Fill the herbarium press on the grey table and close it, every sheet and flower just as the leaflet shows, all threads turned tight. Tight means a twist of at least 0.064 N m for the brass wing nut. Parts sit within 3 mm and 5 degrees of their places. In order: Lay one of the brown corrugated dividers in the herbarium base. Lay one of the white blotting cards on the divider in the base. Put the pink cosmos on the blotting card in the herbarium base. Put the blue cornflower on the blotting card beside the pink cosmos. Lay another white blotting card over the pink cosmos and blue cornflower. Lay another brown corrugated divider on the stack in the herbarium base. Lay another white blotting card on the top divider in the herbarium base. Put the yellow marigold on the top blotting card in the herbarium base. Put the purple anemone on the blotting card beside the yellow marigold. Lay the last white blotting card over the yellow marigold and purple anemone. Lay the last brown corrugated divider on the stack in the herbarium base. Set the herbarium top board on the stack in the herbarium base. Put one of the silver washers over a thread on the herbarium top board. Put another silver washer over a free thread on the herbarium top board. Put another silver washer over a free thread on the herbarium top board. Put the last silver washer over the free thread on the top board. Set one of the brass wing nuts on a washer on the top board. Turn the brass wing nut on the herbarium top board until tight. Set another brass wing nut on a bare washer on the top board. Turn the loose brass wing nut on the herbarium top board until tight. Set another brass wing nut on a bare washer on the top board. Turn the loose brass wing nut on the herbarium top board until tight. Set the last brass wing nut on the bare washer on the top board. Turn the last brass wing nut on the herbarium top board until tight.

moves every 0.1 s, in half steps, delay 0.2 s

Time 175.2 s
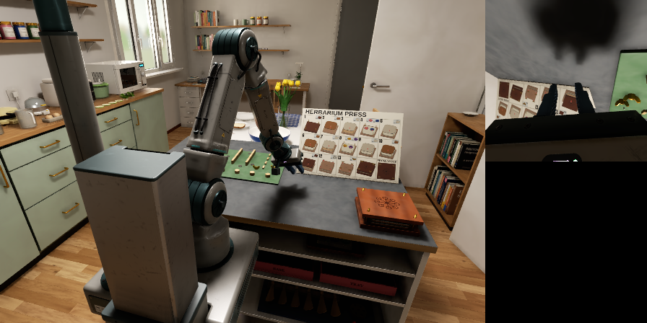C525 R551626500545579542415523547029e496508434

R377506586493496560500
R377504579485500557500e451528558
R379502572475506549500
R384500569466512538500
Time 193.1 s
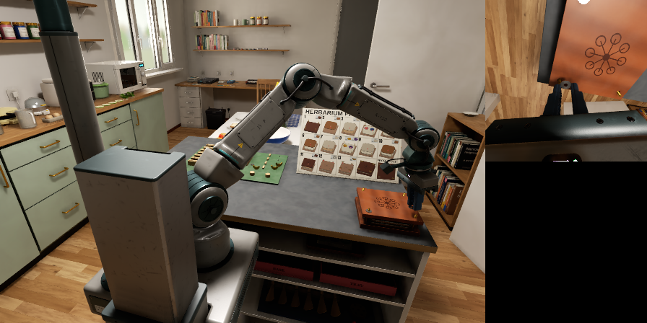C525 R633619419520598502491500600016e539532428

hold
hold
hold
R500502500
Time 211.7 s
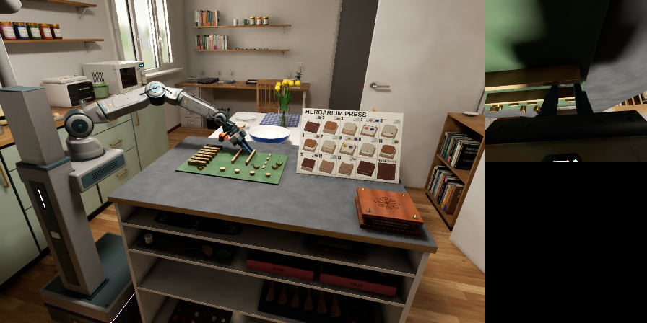C525 R511637574565574481528500596016e390565597

hold
R498502501501500502494
hold
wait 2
R498486501
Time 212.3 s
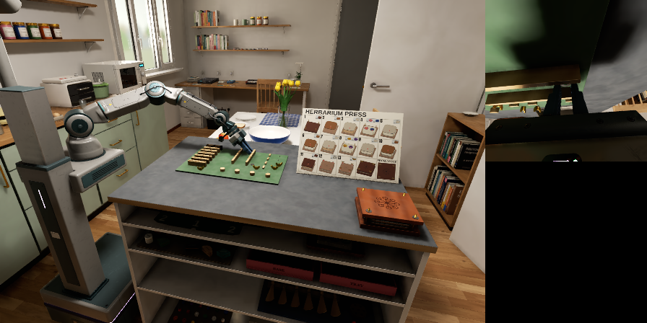C525 R511637574565574481528500596016e390564597

R494466502
R482442509499498498500
R466432521498496501500e461444525
R444426538498492501500
R429426549500490500500
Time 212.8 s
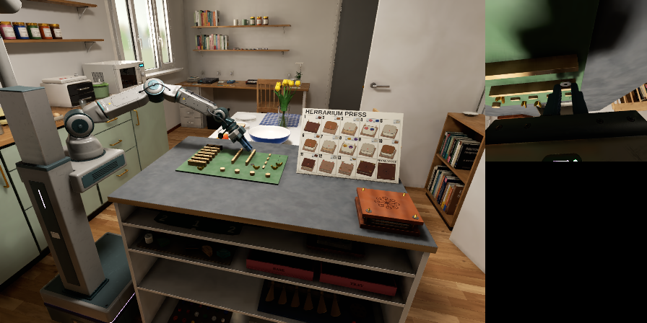C525 R508629575565574482527500596016e386556599

R431436548500492500500
R447452536500494500500
R472474519
R489490506
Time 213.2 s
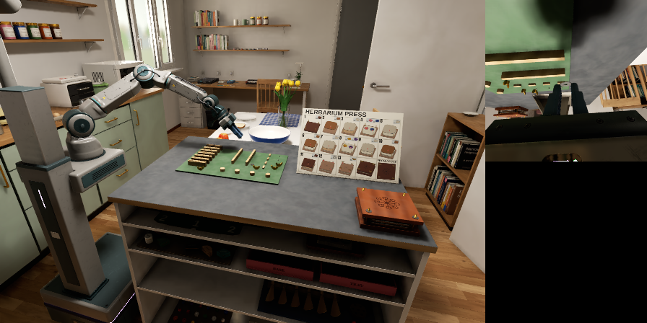C525 R495615585566574486522500598016e373541604

hold
hold
hold
R500500500 B499500500
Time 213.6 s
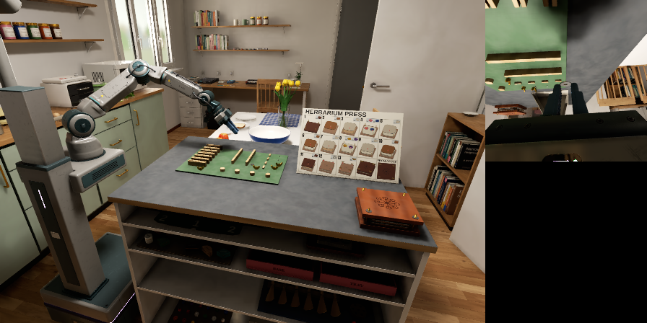C525 R493613586566574486521500598016e372540605

B491500500
B477500500
B461500500
B449500500
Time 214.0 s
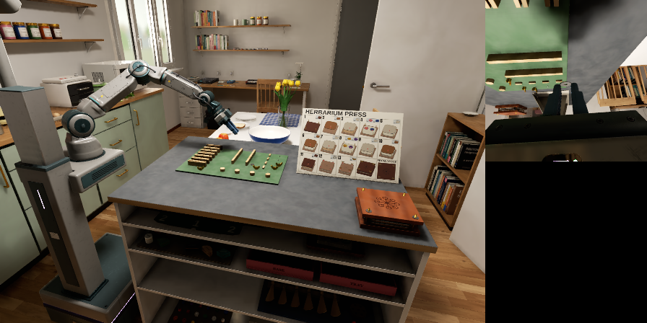C525 R492614583566574486521500598016e371540601

B443500500
B443500501
B450500501
B463500501
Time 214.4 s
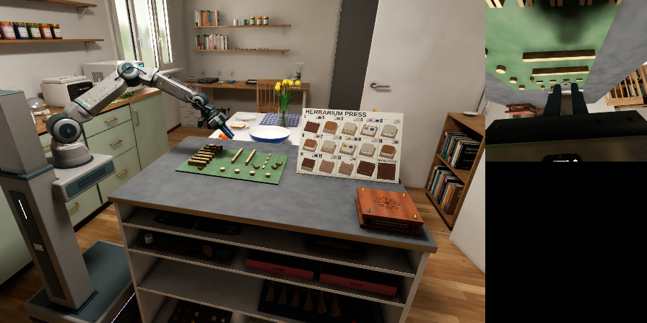C525 R485613561566574486521500598016e365540580

B479500500
B492500502
B495500508
B490500517
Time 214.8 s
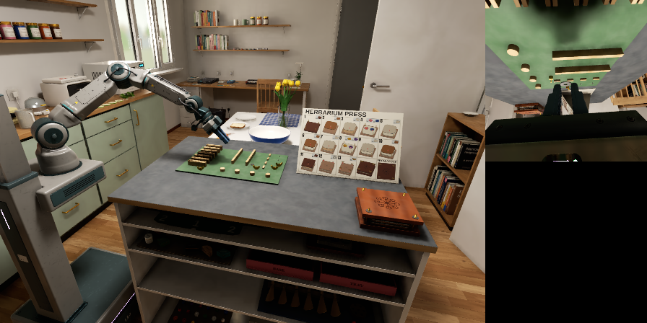C525 R482613551566574486521500598016e361539569

B481499528
R497498500500498500500 B474499537
B468499545
B463498551
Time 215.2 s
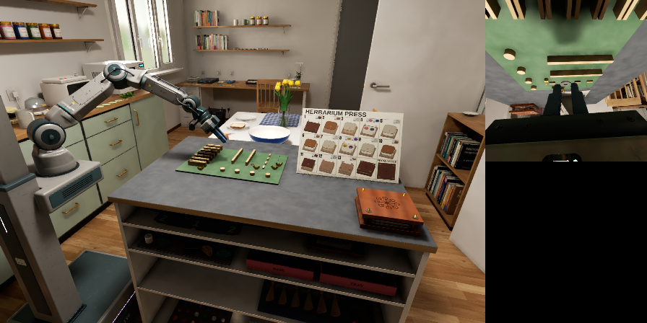C525 R477614558567574491513500599016e355539568

R500498500 B458498559
B453497566
B449497571
R500500500 B445496577
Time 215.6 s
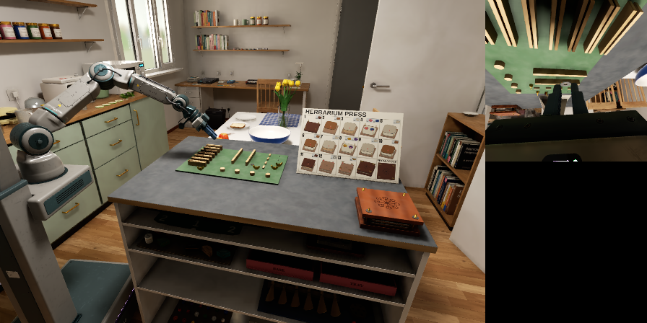C525 R462613570567574502497500600016e340539560

R498500501 B442496581
B440495584
B439495586
B439495587
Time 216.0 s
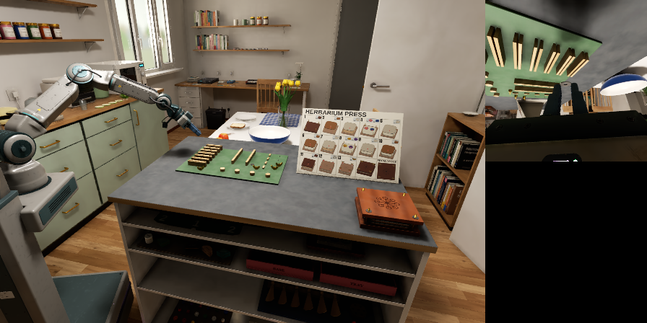C525 R438613584565574517474500597016e322539546

B439495585
B439495585
B440495583
B442495580
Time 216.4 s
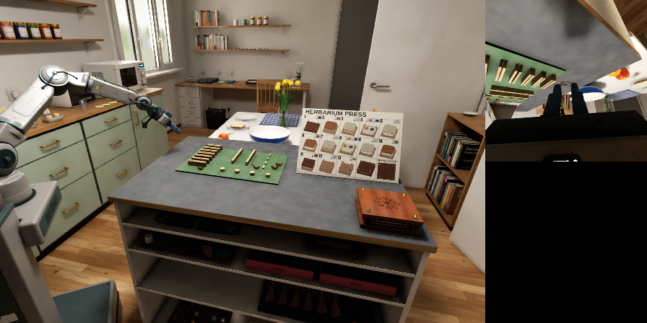C525 R409613591559574533451500587016e306539526

B445495575
B449496570
B454496563
R503500500 B458497556
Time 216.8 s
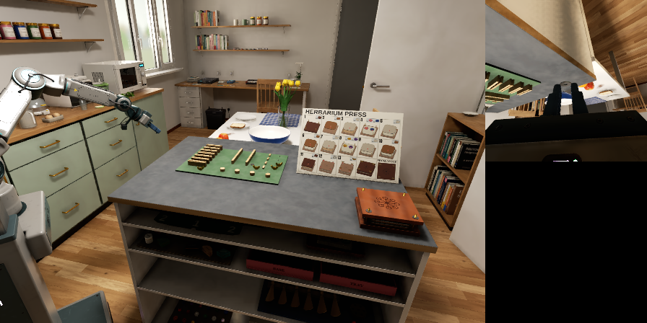C525 R382613592550574545433500574016e297539505

B463497550
B469498541
B475498534
R501502502 B481498524
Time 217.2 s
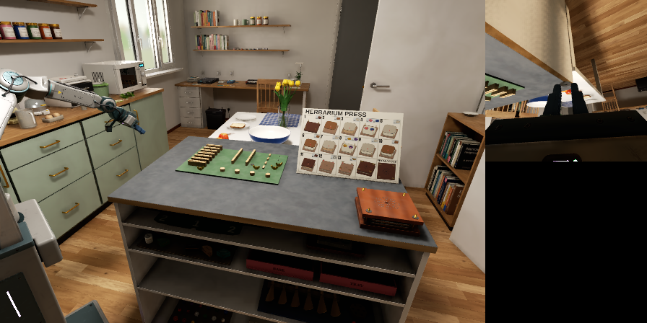C525 R365613589542574553422500563016e294539490

B487499516
R504500499 B494499507
hold
hold
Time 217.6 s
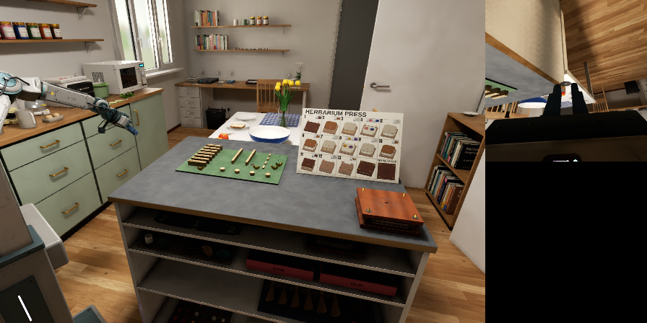C525 R361613587540574555419500559016e294539484

hold
hold
hold
hold
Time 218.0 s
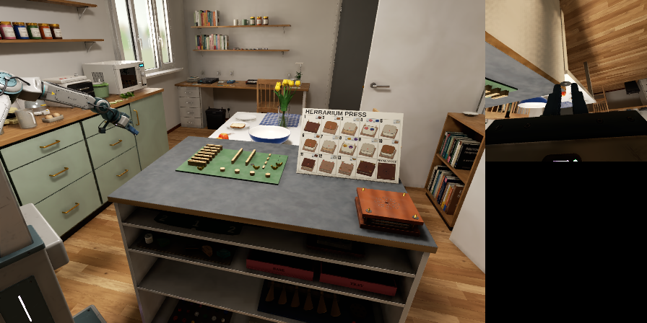C525 R360613587540574554419500559016e294539485

hold
hold
hold
hold
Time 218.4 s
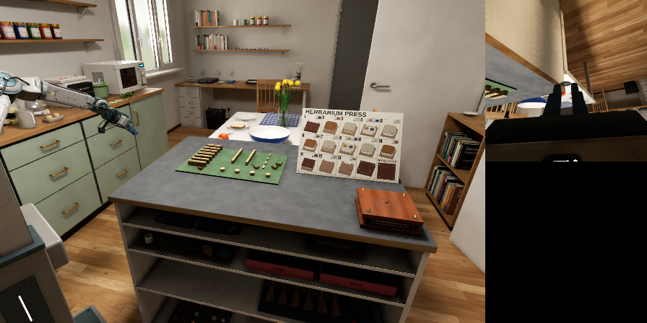C525 R360613587539574555419500559016e294539484

B498500501
B492500507
B482500516
B470499525
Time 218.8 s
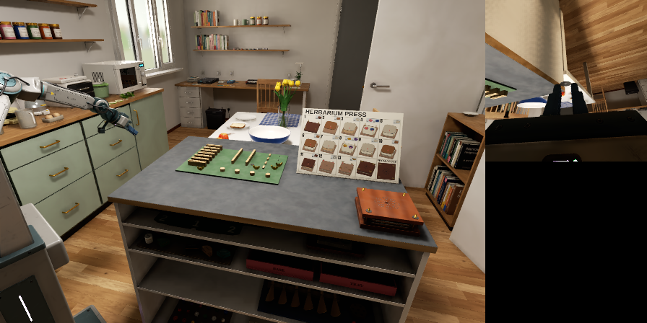C525 R359614587539574555418500558016e294539483

R499498498 B459499530
B450499535
B443499543
B437498552
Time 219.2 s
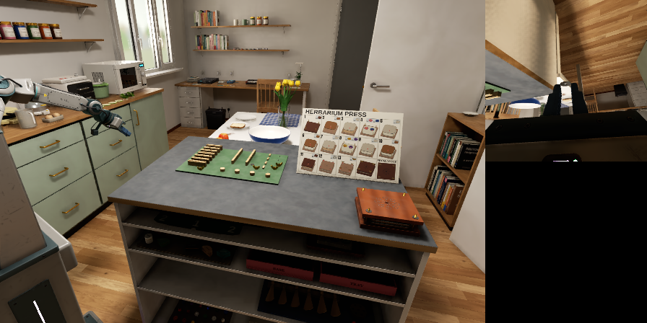C525 R351614580533574559413500549016e297539470

R499498498 B433497559
B430497562
B429497562
R500502500 B430497561
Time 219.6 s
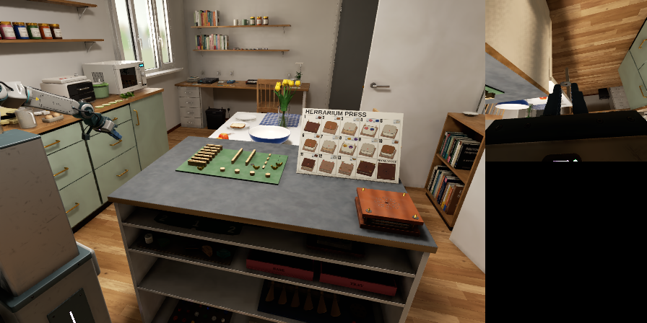C525 R343613565523574563406500534016e307539448

B433497560
B438497556
B445498550
R501500502 B453498543
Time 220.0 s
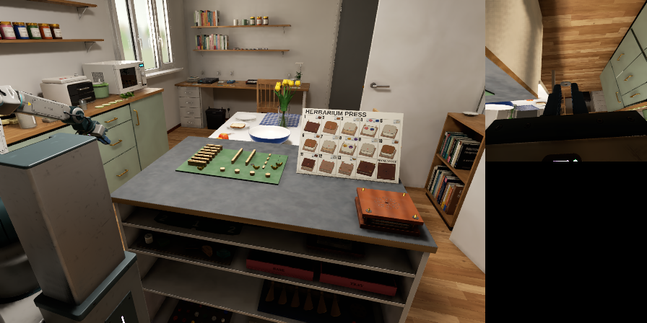C525 R337613549512574566402500518016e322539428

B462499534
B472499525
R501500502 B484500514
B493500505
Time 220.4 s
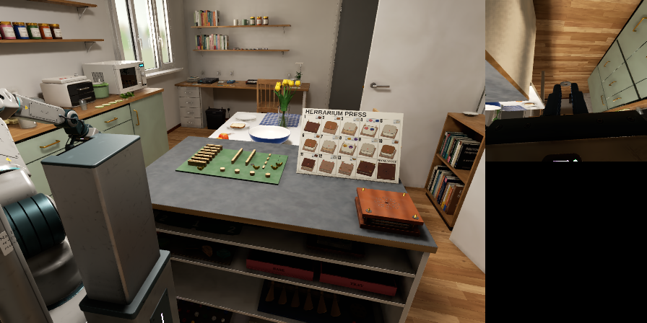C525 R335613539505574567400500508016e332539417

B492500493
R500500500 B481500479
R506498501 B467501461
R511498502 B455502444
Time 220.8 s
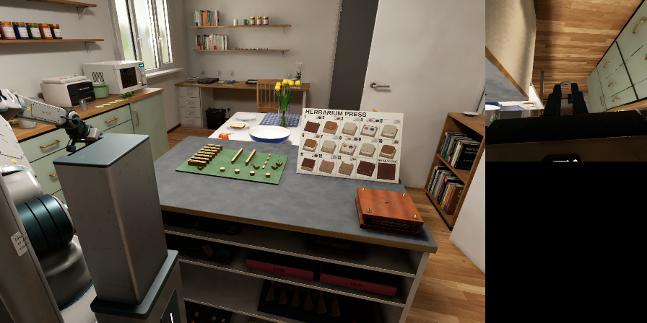C525 R340614539506574567400500509016e337539417

B445503431
R503500500 B438504424
B434505419
R503498500 B433506417
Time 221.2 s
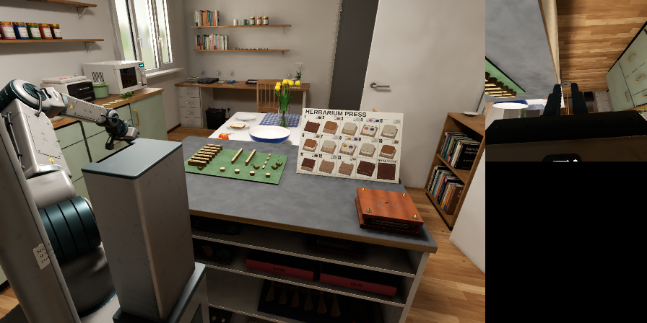C525 R393614543517574565403500525016e369539424

B434506420
B438505426
B444504436
R496500498 B453504446
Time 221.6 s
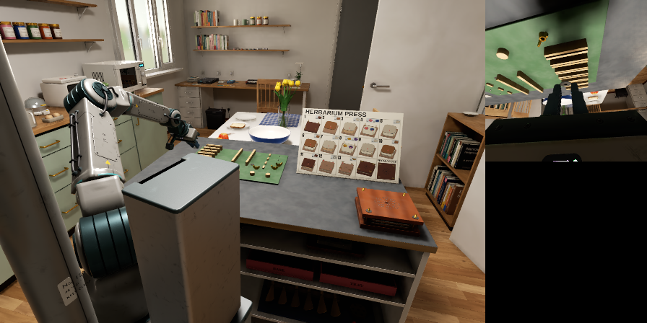C525 R462613535531574560411500546016e411539424

R494500499 B464503459
B476502474
B489502492
R491500502
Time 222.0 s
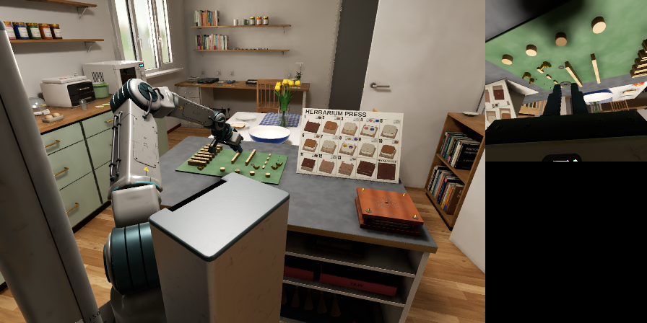C525 R500613523538574555418499558016e435539420

hold
hold
R504500499
hold
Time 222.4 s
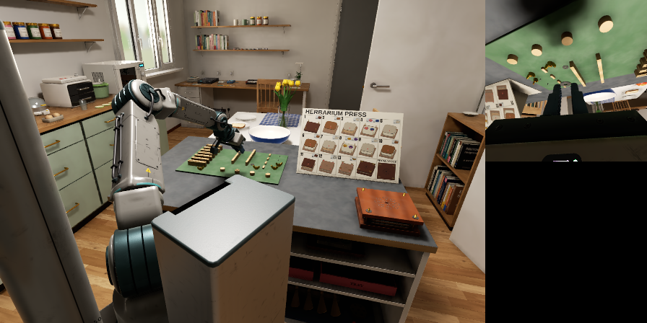C525 R498613523539574555418500557016e434539420

hold
hold
hold
hold
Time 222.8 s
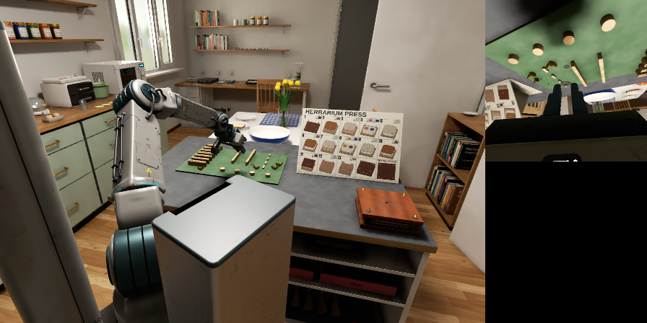C525 R499613523539574555418500558016e435539420

hold
B498500497
B492500488
B483500473
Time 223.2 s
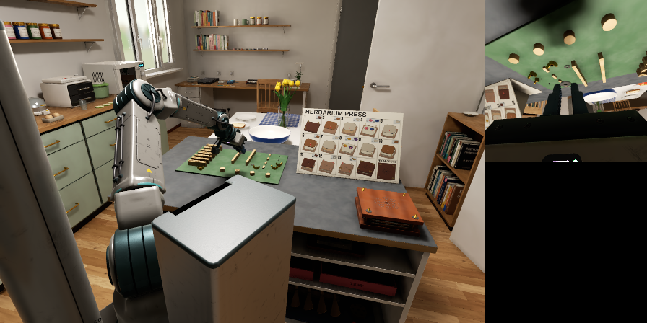C525 R500614523539574555418500558016e435539420

R506500498 B473501459
R508500497 B464501450
B458502443
B454502435
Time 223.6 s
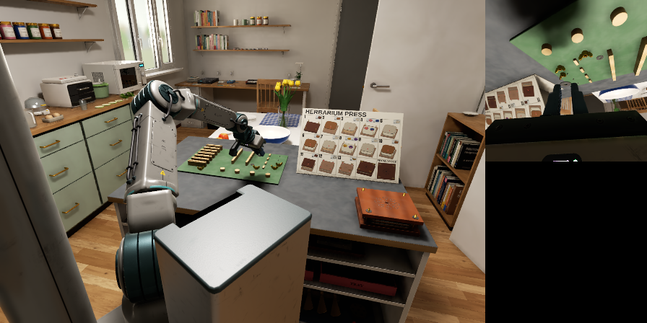C525 R530614511545574550426500567016e453539416

R502498499 B452502429
B452502429
B455502430
B460502436
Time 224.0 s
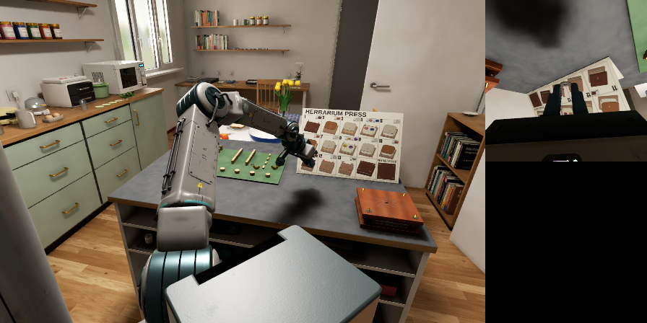C525 R578614480554574540441500581016e484539403

B466501447
B474501461
R497500502 B484500475
R495500504 B494500488
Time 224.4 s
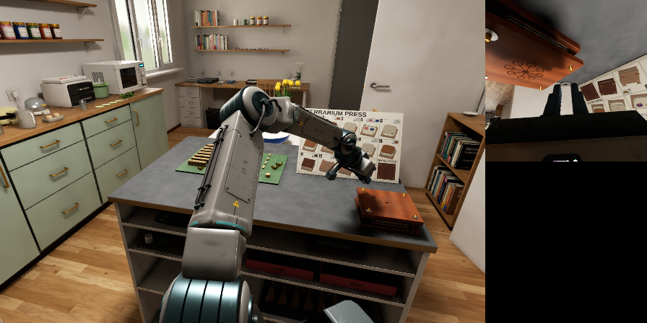C525 R612613450560574531455500589016e506539389

R495500506 B505500491
B517500481
R501500502 B528499463
R503502500 B539498445
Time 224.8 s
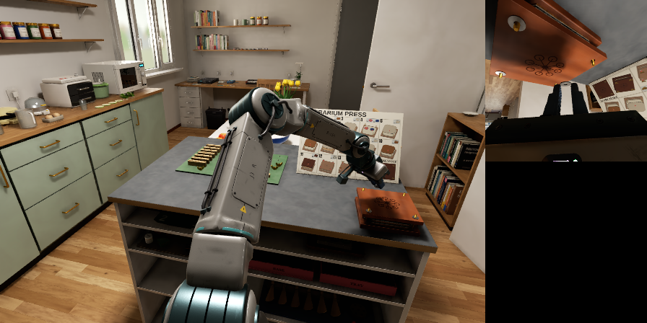C525 R614613448561574529457500590016e507539390

R505502496 B548496433
B556495428
B562495423
B566494421
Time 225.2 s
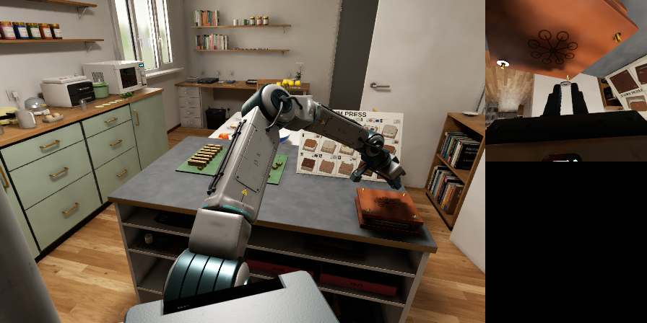C525 R633613444565574519472500596016e518539404

R502500499 B567494419
B566494419
R502500499 B564494425
B559495431
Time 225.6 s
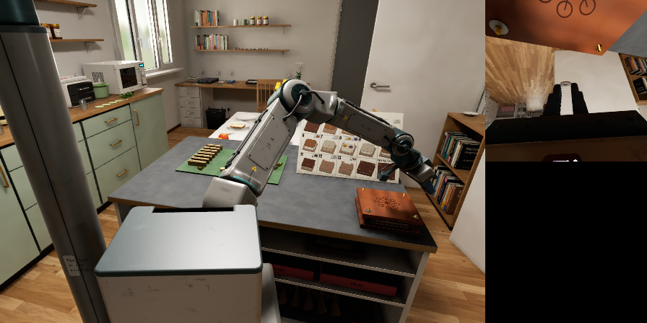C525 R656614435567574503495500600016e535539422

B553495440
R500500500 B544496451
B534497463
R498500501 B522498479
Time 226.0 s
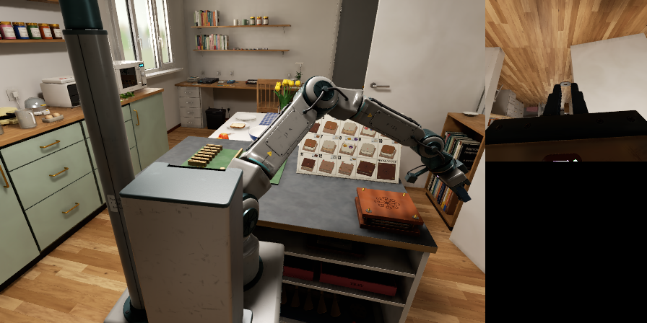C525 R674614423567574491514500599016e552539434

R497498500 B510498492
R497498502
hold
hold
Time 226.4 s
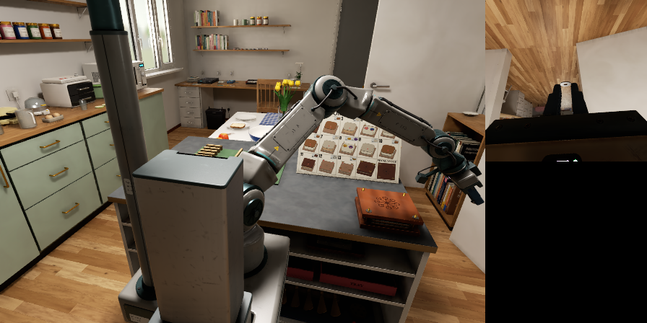C525 R677614423566574488518500598016e556539438

hold
hold
hold
hold
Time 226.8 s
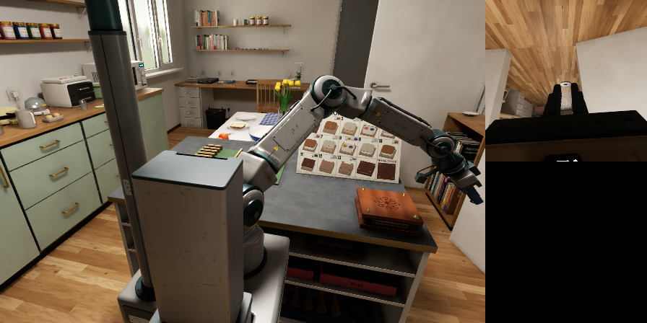C525 R677614423566574488518500598016e556539438

hold
hold
hold
R469498516500492500500 B500500500
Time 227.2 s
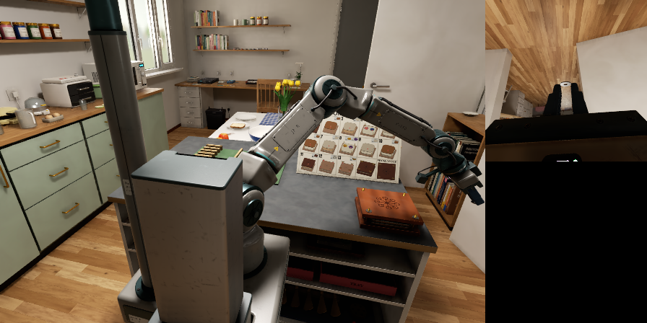C525 R677614422566574488518500598016e556539438

R437496536500482503500
R400496554500474503500
R383500564500470503500
R374506569500466503500
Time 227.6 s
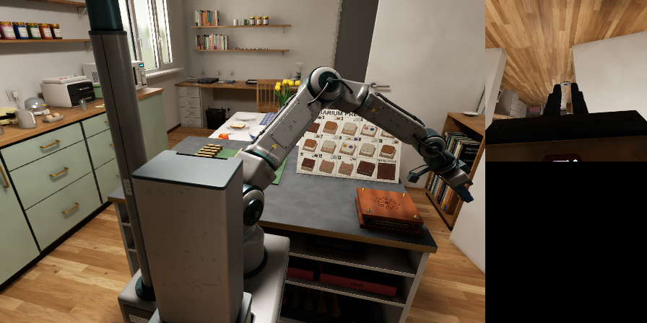C525 R666613428567574495508500600016e549529435

R371506568500466503500
R371508568500466503500
R373510571501468502500
R376512572502468499500
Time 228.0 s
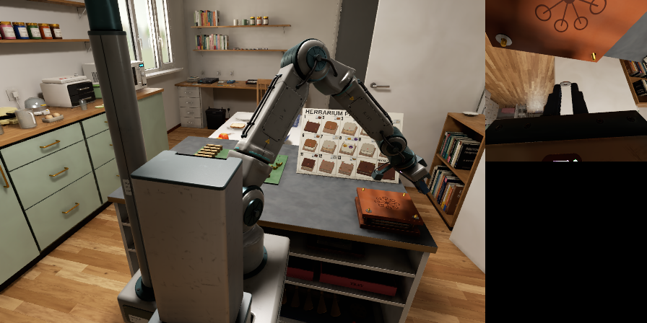C525 R640615442565575510484500599016e536513424

R381514571502468499500
R396514562500472500500
R420514551500480500500
R455510530502488499500
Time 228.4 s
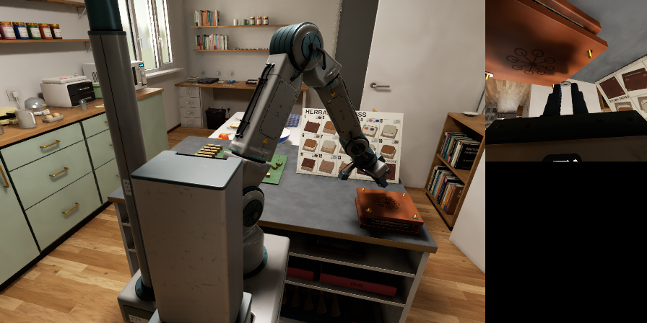C525 R616617456562575525463500593016e529506415

R483504511
hold
hold
hold
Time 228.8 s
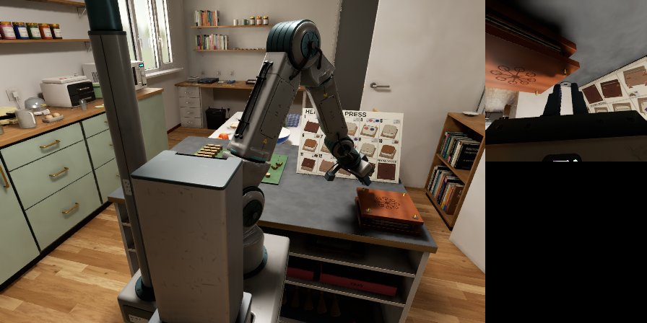C525 R610618460561574528458500591016e528505414

hold
R503502500
hold
hold
hold
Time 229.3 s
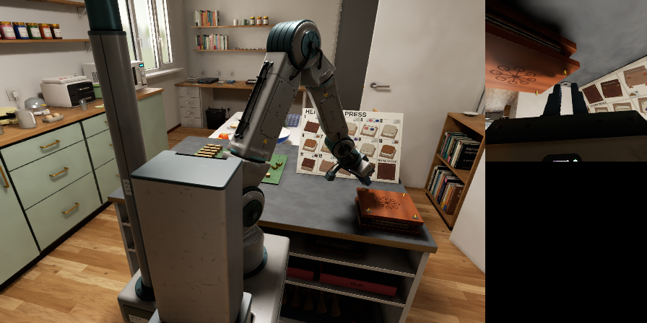C525 R610619460561574528458500591016e529506414

hold
R500504500
R500508500498500501500
R500512500
R500512500
R500512500
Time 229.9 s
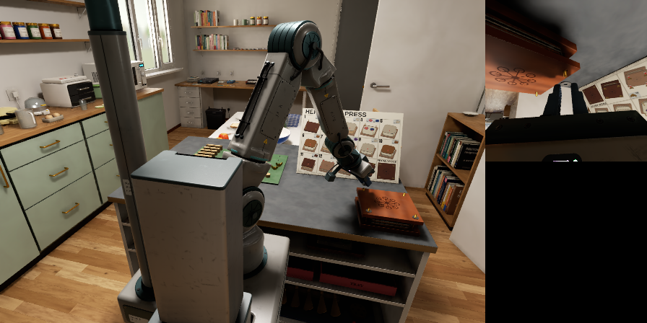C525 R610620460561574528458500591016e530506415

R502512499
R500512500
R500512500
R500512500
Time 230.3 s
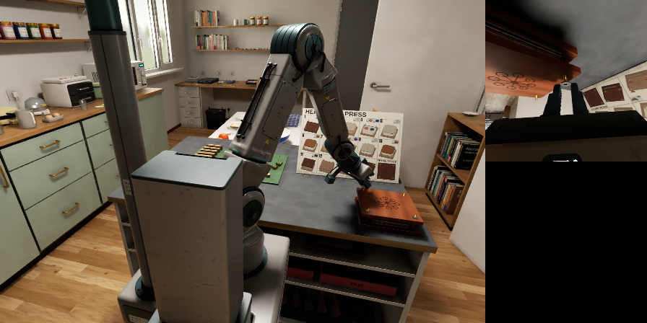C525 R610622460561574528458500591016e532507415

R500512500
hold
hold
hold
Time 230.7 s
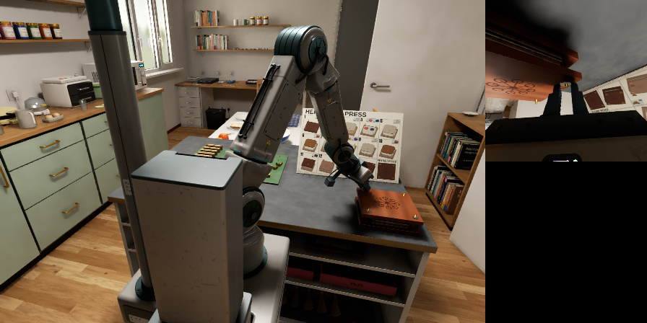C525 R610625460561575528458500591016e533508416

hold
R500500500500500500510
hold
hold
